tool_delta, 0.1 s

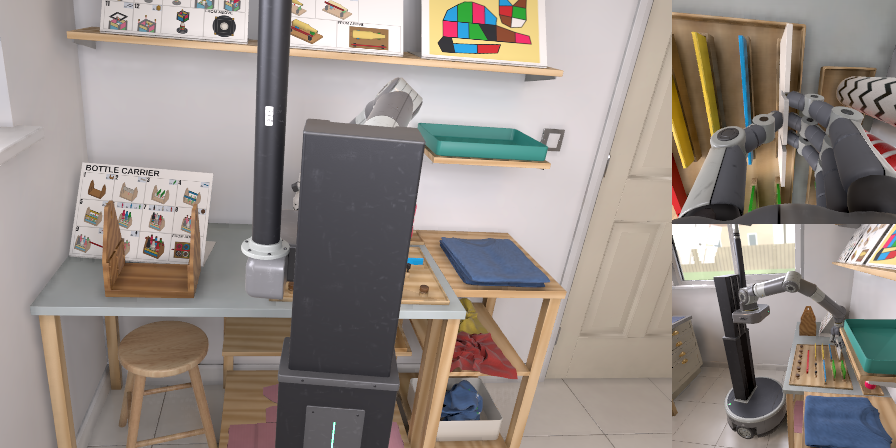R -19 722 1700, -16 98 9, -9 -10 99, 0, tips 0 -11 175, 30 11 178, 0 11 178, -30 11 177. Base. Camera 814, 3 38 92, 100 -9 0

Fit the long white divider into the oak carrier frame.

R520495469500500500500t500529483i500485493m500484493r500484493 B500500500
